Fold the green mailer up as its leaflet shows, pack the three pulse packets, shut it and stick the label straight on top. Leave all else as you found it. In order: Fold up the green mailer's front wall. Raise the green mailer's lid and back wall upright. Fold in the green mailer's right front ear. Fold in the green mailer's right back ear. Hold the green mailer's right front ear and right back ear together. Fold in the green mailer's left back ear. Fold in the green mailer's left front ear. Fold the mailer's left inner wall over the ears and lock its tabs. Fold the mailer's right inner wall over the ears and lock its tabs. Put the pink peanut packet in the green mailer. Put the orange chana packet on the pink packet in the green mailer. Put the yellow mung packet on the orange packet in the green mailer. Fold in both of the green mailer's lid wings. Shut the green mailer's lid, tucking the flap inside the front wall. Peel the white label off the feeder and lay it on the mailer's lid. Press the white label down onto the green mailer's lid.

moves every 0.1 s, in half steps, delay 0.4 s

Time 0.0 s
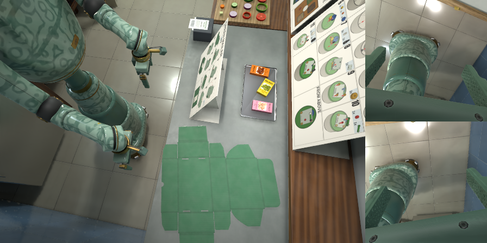C569 R442703294500600501495501400110e377659324 L455694382499600500495500400110e406646433

hold
E509499
E532496
E564491
E598486
E625483
E642481
E644480
E632482
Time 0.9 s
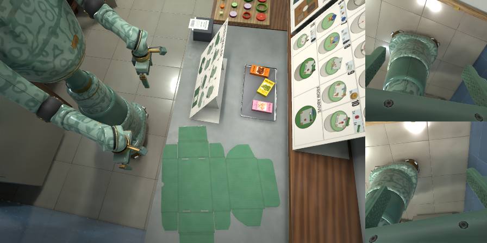C569 R442703294500600500495500400110e377659324 L455694382499600500495500400110e406646433

E606485
E571490
hold
hold
hold
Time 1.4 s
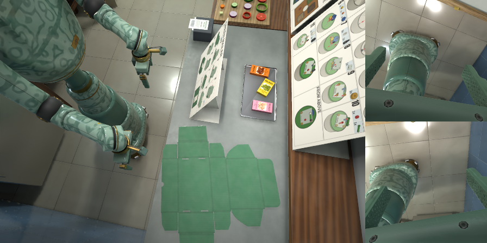C569 R442703294500600500495500400110e377659324 L455694382499600500495500400110e406646433

hold
hold
hold
hold
hold
R500500500498496500500
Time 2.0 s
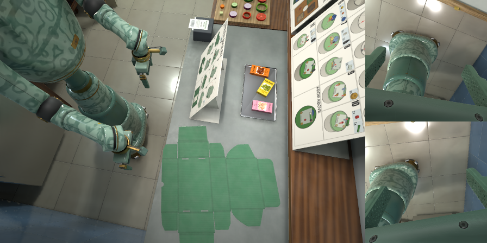C569 R442703294500600500495500400110e377659324 L455694382499600500495500400110e406646433

R504500499494488499500
R507502497490480498500
R511502498488472497500
R515502497484464497500
R519502498478456495500
R525500499477448495500
R532496503472440496500e493504515
R540492506468432495500e494504519
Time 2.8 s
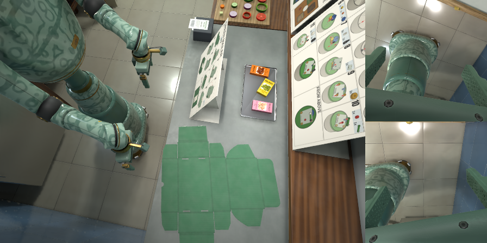C569 R444704293502600493512493401110e376659325 L455694382499600500495500400110e406645433

R548490514464426494500e490504520
R555484522460422496500e488504518
R563478532454416494500e486506519
R568470543451412492500e484506519
R574460557445410490500e482504519
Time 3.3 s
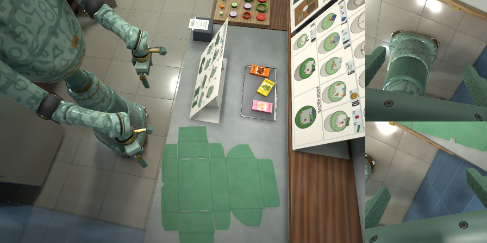C569 R452703294516595473560469426110e374660328 L455694382499600500495500400110e406645433

R574450565441412489500e482504519
R575440571436414484500e482504517
R570430572433418480500e481504510
R565418569430426475500e481504504
R556408561427434468500e482502498
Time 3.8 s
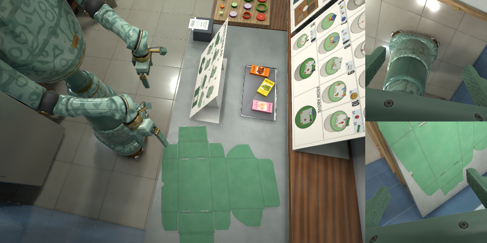C569 R470695305550577459586449508110e371661333 L455694382499600500495500400110e406645433

R544400550428442462500e481502492
R533396538429452458500e483502484
R521392525432458455500e487502477
R510392522432460455500e488500471
R497398522432462455500
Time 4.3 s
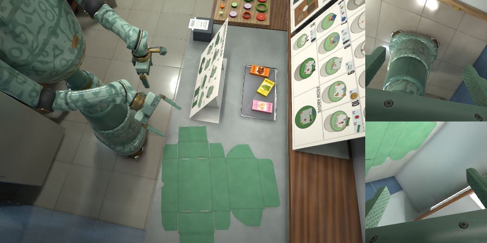C569 R487675322588537469543468584110e366662334 L455694382499600500495500400110e406645433

R484408527432462455500
R472422537432460457500
R461440547431460461500
R451458555430458463500e491494467
R444476560428456464500e495494468
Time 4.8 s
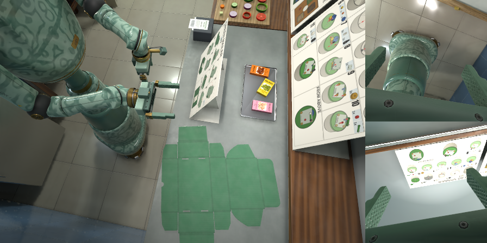C569 R490648329599487497505519598110e363662325 L455694382499600500495500400110e406646433

R437494566424454465500e497492467
R430512571420452464500e501490465
R425530574416450462500e507490467
R423548572411450456500e513490468
R422562569407446449500e521488468
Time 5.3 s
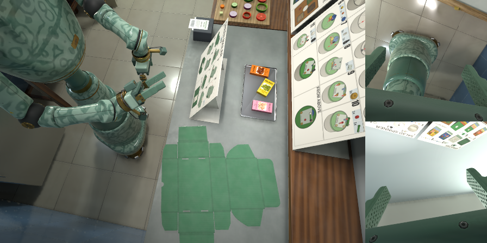C569 R479636343582470548490575565110e361660317 L455694382499600500495500400110e406646433

R422572559406440443500e527486469
R423580543409436440500e533486472
R429586524409432436500e534486475
R438586501416428435500e536484477
R449582481419424438500e538482477
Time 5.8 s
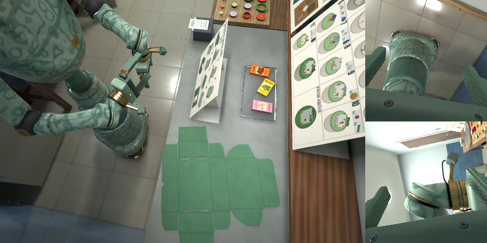C569 R459648362543503590515598490110e364658309 L455694382499600500495500400110e406645433

R461576463424424443500e537482479
R472564447431424450500e535484481
R483552437435426458500e532484482
R492540431440430463500e528484483
R501528431447436470500e524484485
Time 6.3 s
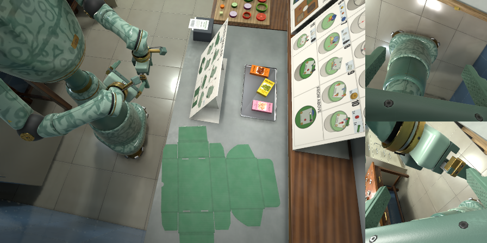C569 R442670364504560580581544462110e372654304 L455694382499600500495500400110e406645433

R504520433452444475500e521486488
R507510438457450481500e519488490
R510504445462456486500e516490491
R510500453468464489500e514492493
R508498461473470492500e509494494
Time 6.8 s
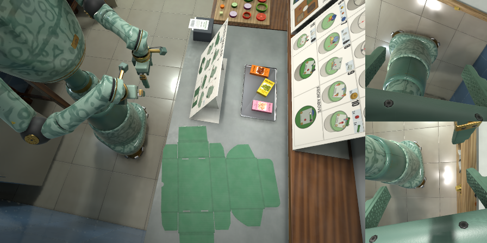C569 R439682348494593536599502511110e379651300 L455694382499600500495500400110e406645433

R508496471479478493500
R506496481487486495500
R503498488492492498500
hold
hold
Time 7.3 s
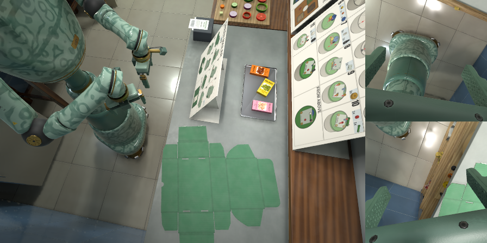C569 R442682335499600505589499545110e382649299 L455694382499600500495500400110e406646433

hold
R500498502
hold
Le510496510
Le522492521
Le520492521
hold
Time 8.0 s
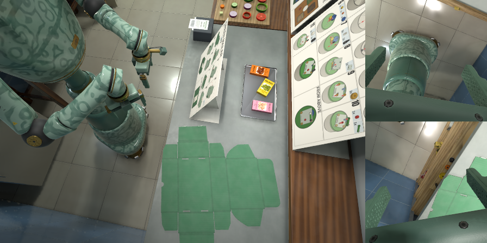C569 R442682333500600500587500550110e382648298 L455694382499600500495500400110e406646433

L498498500
hold
hold
hold
B500499499
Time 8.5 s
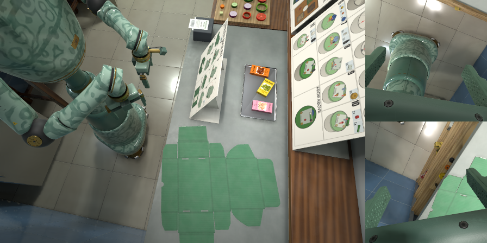C569 R443682333500600500587500550110e382648298 L455694382500600500495500400110e409644437

B503493492
B508483480
B513472466
B517461454
B521452444
B523446436
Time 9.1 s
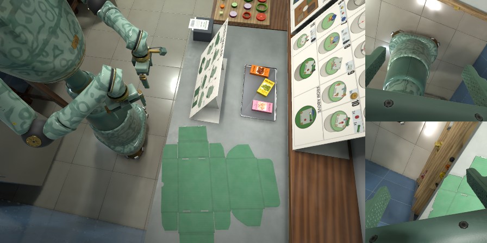C569 R442682330500600500588500548110e381648294 L455693379500600500493500400110e411644432

B524442431
B524441431
B524442432
B522447438
B520453445
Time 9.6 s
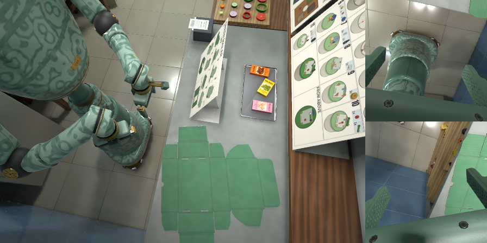C569 R436682289500600500595500530110e367648264 L458694334499600500474500403110e426644392

B517462455
B513472467
B507484481
hold
hold
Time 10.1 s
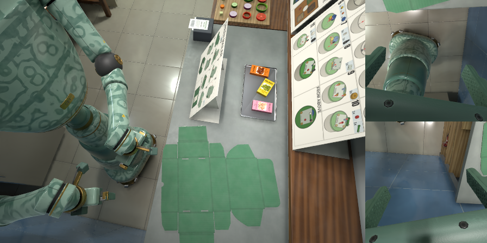C569 R417682244500600501600500508110e347648237 L450694282500600501453500412110e431644350

hold
hold
hold
hold
hold
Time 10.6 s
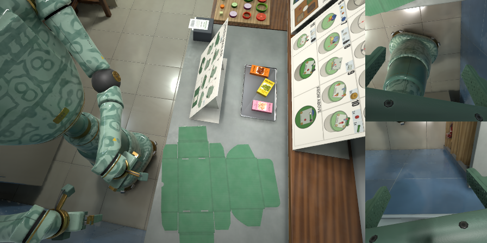C569 R412682236500600500600500503110e343648233 L446693273500600500449500414110e431644343

hold
hold
hold
R527494515500500500478e528488488 L551484511496500493500
R554490530500500500460e557476480 L604468522491500484500
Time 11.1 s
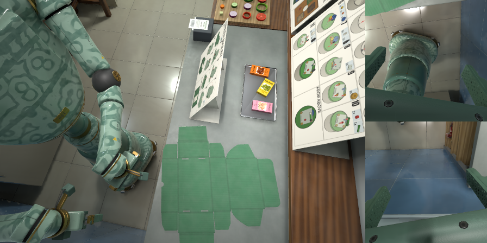C569 R412682236500600500600500503110e343648233 L446694273500600500449500414110e431644343

R571486538500500500460 L633462529489500482500
R571486538500502500464e569484503 L631464529489500482500
R569486539e570486513 L626462527488500480500
R564488536499500498478 L622460526488500480500
R567486537 L624460527488500480500
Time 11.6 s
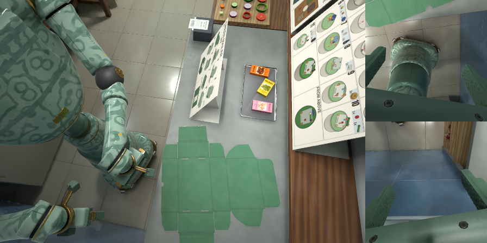C569 R419681239499600500600501503070e352645231 L460689276507600496449500414110e439642348

R569486537499500498478 L627462529488498480500
R569486537 L626462527488498480500
R562488534 L620462526491500482500
R538492523 L573474517494500487500
L524488506496500495500
